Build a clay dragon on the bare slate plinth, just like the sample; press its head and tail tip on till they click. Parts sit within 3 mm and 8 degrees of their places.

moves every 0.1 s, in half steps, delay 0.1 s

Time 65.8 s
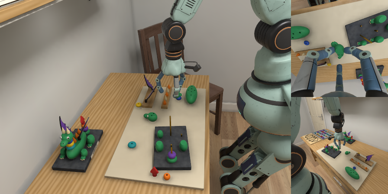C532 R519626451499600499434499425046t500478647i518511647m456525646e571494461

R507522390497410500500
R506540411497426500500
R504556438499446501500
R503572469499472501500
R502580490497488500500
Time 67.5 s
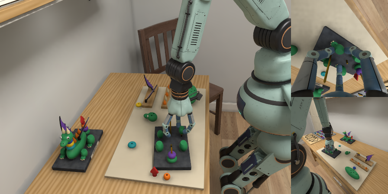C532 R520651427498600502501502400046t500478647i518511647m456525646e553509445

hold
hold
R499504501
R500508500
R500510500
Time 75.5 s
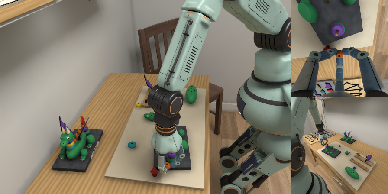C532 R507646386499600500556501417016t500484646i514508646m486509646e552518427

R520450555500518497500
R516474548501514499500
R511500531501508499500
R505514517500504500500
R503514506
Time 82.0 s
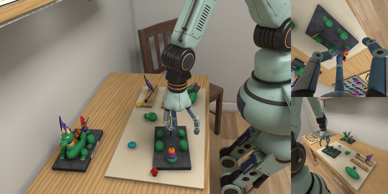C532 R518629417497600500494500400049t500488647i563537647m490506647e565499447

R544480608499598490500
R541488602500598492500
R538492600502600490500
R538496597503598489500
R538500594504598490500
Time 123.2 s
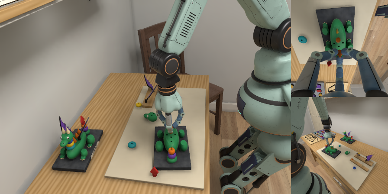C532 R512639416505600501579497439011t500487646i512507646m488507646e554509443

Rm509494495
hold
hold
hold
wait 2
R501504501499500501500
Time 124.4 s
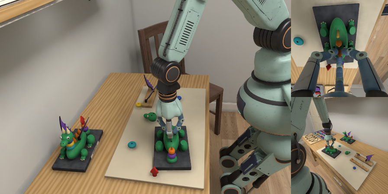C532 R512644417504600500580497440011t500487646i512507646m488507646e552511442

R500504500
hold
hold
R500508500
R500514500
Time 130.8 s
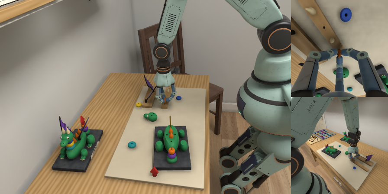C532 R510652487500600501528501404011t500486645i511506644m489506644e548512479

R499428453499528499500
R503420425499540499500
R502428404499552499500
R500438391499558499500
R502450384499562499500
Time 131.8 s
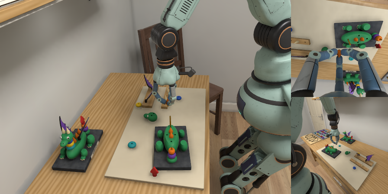C532 R511624433501600501432501427010t500485645i511506644m489506644e565498455

R502516384499550499500
R503534400499542499500
R503554431499532499500
R501568463497520500500
R499562484497510500500m505497497
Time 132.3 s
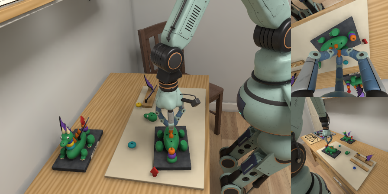C532 R512637411502600500410502456010t500485645i511506644m489506644e557506442

R501546496
R501526499
hold
hold
hold
hold
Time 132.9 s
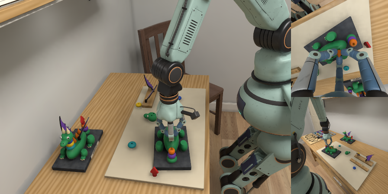C532 R512641410502600500410502456010t500485645i511506644m489506644e554510440

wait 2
R497504503497500497500
R496510504496502496500
R497512503i496496497
R499510501t500505498
R501508501
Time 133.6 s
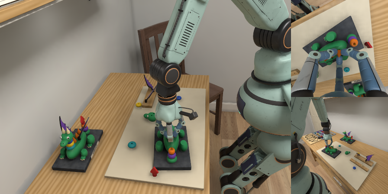C532 R511644411504600498410503457010t500485645i511506644m489506644e552511440

R501508501m504497498
R500506500
Ri495497498
hold
hold
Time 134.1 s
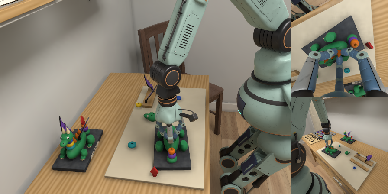C532 R511645411504600498410503457010t500486645i511506644m489506644e551512440

R500506500i495497497
R500512500
R500510500
hold
hold
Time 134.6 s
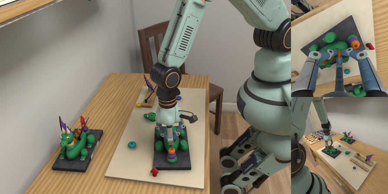C532 R511646411504600498410503457010t500486645i511506644m489506644e551513439

Rt500502499i498498499m502498499
Rt500499500i499500500m500499500
R500494500t500499500i499500500m499500500
R500480500t500501500i499500500m501500500
R497462497501512499500t500501500m501500500
R493446493501538499500t500500501i502501501m499501501
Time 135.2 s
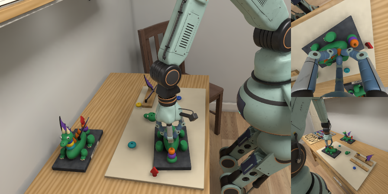C532 R511640410504600498407503464011t500485645i510506644m489506644e553510440

R486448480503564500500t500498501i504502502m497502502
R477462464506584500500t500498501m497502502
R470482457504594499500i503501501m497502501
R468498456503598500500t500498501
R471510459504600501500t500499500i501501500
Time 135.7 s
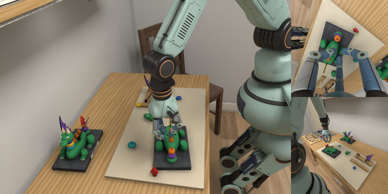C532 R504633400503600499410503544018t500483647i515508646m485509646e554510438

R472516460504600501500t500499500i501501500
R475524463501600501500
R477528464500600503500
R476536467503598503500
R479546470503598503500
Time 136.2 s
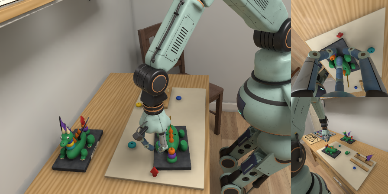C532 R498640392501600500473500596020t500482647i515509646m485509646e549520430

R485548476500586503500
R492544486500564503500
R496532496500538503500
R499514499499516501500
hold
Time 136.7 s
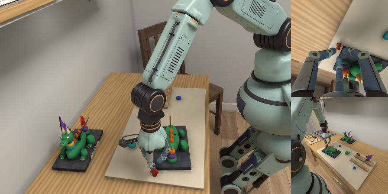C532 R495650388500600500524500597020t500482647i515509646m485509646e545527426

hold
hold
hold
R500518500500498500500t500498500i502501500m498501500
R501536501500496500500
R500538500
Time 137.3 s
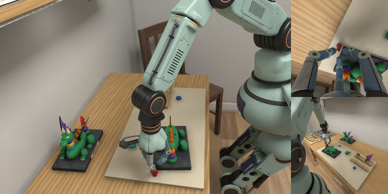C532 R496655388500600500522500597023t500480647i517510646m483510646e544529426

R500532500
R500518500
hold
hold
hold
Rt500505500i496498500m503498500
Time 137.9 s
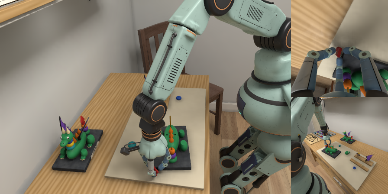C532 R496658388500600500522500597024t500480647i517510646m483510646e542532425

hold
Rt500505500i496498500m504498500
Rt500505500i496497500m504498500
Rt500505500i496497500m504498500
Rt500500499i498499500m499500500
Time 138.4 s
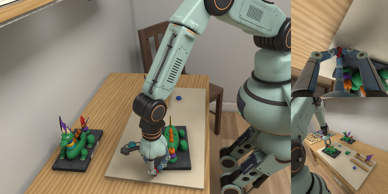C532 R496658388500600500522500597012t500487647i512508647m487508647e542532425

Rt500508495i490494494m510494494
Rt500517490i480488486m520488486
Rt500523486i475484479m527484479
Ri481486484m523483481
Ri485485487
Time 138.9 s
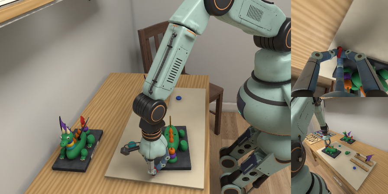C532 R496658388500600500522500597004t500489645i504507643m491507645e542532425

Ri486485488
Ri487484488m522482481
hold
hold
R503476503503480500500
R508454506503458500500i488483488m522481481
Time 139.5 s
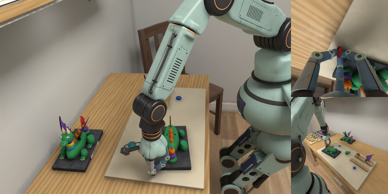C532 R496656388500600501517499599004t500489645i504506643m491507645e543531425

R515444510504434499500
R522448515506416494500
R524452516506408494500t499522487i489483489m521481481
R525456517507404493500
R527458519506406492500
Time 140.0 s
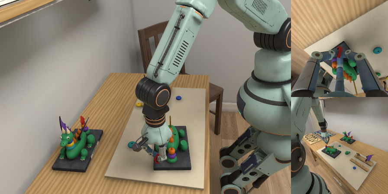C532 R501643392501600505451496587004t500488645i504506643m491507645e550520428

R529460519504408490500t499522487i490483490m521480481
R532466522504414490500
R534474523504426490500
R525492517503446492500t499523486i491483490
R515508510503468494500
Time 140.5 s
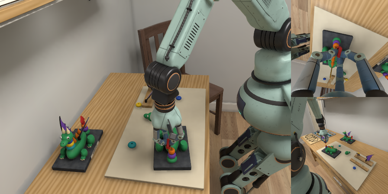C532 R510634398503599510403500524004t500488646i504506643m491506645e555512432

R507512504503484497500t499523486i492483491
hold
R500500500t499523486i493483491m520480481
Rt499523486
Rt499523485i494483491
Rt499523485m520479480
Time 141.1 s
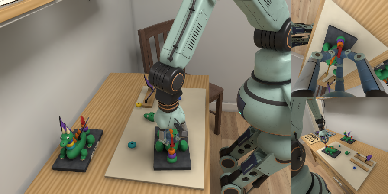C532 R511636399503599512401501517004t500488646i504505643m491506645e555512431

Rt499523486i495483492
Rt499523485
Rt498523485
Rt498523485i496483492
R500500500497500500500t498524485i496483493
R499502501496498501500t498524485i497483493m519479480
R499504504493496504500t498524485
R499502504494498503500t498524485
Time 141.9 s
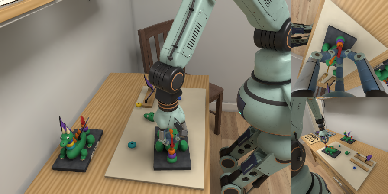C532 R510636399502600509401500515004t500488646i505505644m491506645e555512432

R499500501t498524485i498483494
Rt498524485
Rt498524485m519478480
Rt498524485
R500504500t498524485i498484494
R500508500499498499500t498524485
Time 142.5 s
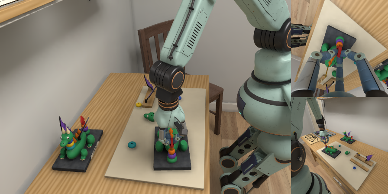C532 R510637399502600508401500515004t500487646i505505644m491506645e555512433

R500510500t498524485i499484494
R500510500t498524484
Rt498524484
Rt498524485
Rt498524485
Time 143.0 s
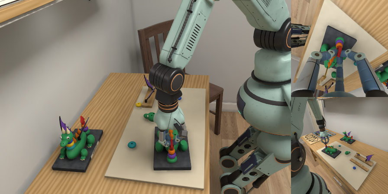C532 R510638399502600507401501514004t500488645i505505644m491506645e554513432

Rt498524485i499484495
Rt498524485
R501508499t498524485
R501512499t498524485
R501516499t498524485
R503518500t498524485
Rt498524485
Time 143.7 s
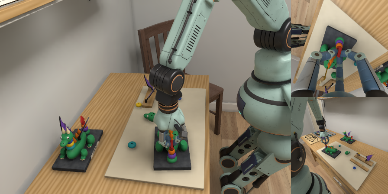C532 R510639399502600507401501514004t500488645i505505643m491506644e554513432

Rt498524484
R501508499t498524485
Rt498524484
Rt498524484
R501500499t498525484
R501494499t498525485
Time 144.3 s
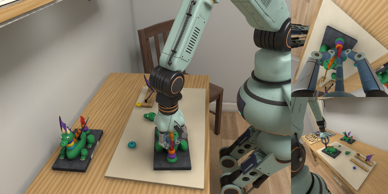C532 R510640399502600507401501514004t500488645i505505644m491506644e553514432

R501492499t498525485
Rt498525485
Rt498525484
Rt498525484
Rt498519488i497491496m517487486
Rt499507497i500496499m505494496
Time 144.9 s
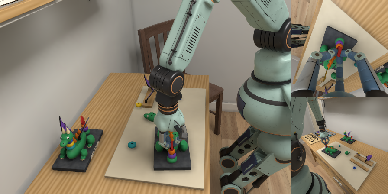C532 R510640399502600507401501514004t500487646i506505644m491506645e554513432

Rt500499500i501500500m499500500
Rt500497500i503501500m497501500
Rt500495500i505502500m496502500
Rt500485500i517508502m485507501
Rt500487500i517508502
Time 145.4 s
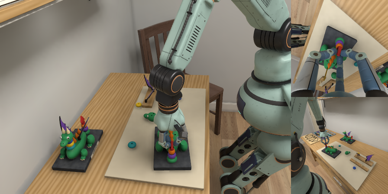C532 R510639399502600507401501514020t500479646i512509645m485509645e554513432

Rt500492500i512506502m490505501
hold
hold
R500498500i501500500
R500486500
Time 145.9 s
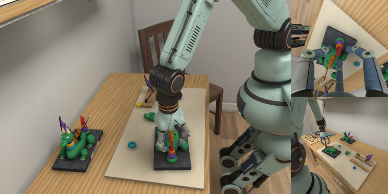C532 R510639399502600507401501514041t500471646i524514646m476514646e554513432

R500472500
R496458504500502500500
R486452508500506500500
R463466525499510501500
R438490543499514501500
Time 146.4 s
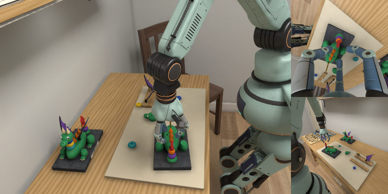C532 R505629403502600506402500520041t500471646i524514646m476514646e557509436

R418518557497522503500
R408542564496530504500
R407560565496532504500
R413570559496532504500
R426578553496528504500
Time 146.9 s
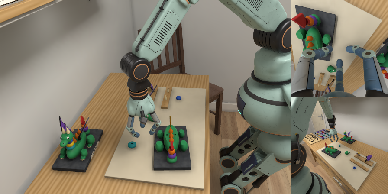C532 R481643419501600502411500546041t500471646i524514646m476514646e542521443

R443580542497522503500
R464566523497516503500
R483548511
R496526504500504503500
hold
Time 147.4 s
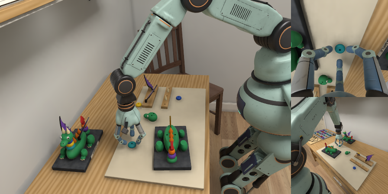C532 R474656424500600500416500555041t500471646i524514646m476514646e533534445

hold
hold
hold
R499512499500498500500
R499524499
R499526499
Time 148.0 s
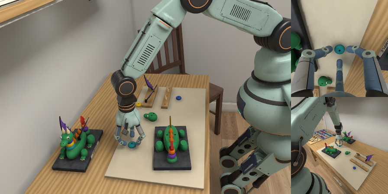C532 R474658424500600500416500554041t500471646i524514646m476514646e533535444

R497520500
R500512500
hold
hold
hold
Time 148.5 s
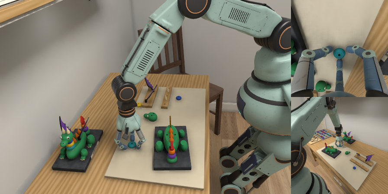C532 R474661424499600500416499554041t500471646i524514646m476514646e532537444

Rt500504500i496498500m503498500
R501500501
R500500503t500504500i496498500m503498500
Rt500504500i496498500m503498500
Rt500504500i496498500m503498500
Rt500504500i496498500m503498500
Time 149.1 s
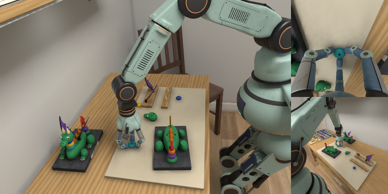C532 R474661424499600500416499554029t500478647i519512647m480512646e532537444

R500502500t500499500i501500500m504498500
Rt500503499i496497498m504498499
Rt500508497i490493495m509495495
Rt500513494i483490491m514492492
Rt500513494m514491492
Rt500512495m514492493
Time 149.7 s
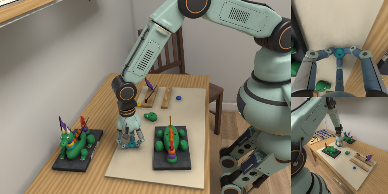C532 R474661424500600500416499554026t500479646i518511646m482510645e532537444

hold
hold
R506474500
R516446502500498500500
R537422506500494500500
R561410511499490499500
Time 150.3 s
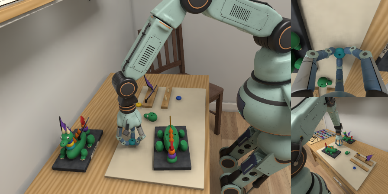C532 R476654424499600500415499553026t500479646i518511646m482510645e537528446

R578406514499490499500
R589412514501490499500
R596424516501488499500
R599436516500488497500
R589460517500492497500
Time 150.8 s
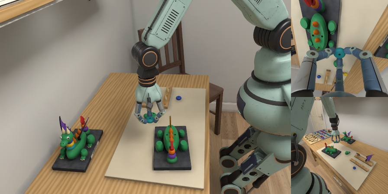C532 R499631428498600500410499544026t500479646i518511646m482510645e557504452

R573484512501494499500
R545510506
R523524503500498497500
R510520502
hold
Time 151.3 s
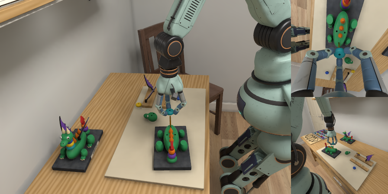C532 R513630431499600500408500540026t500479646i518511646m482510645e562500453

hold
hold
hold
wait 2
R499504501
R497508503
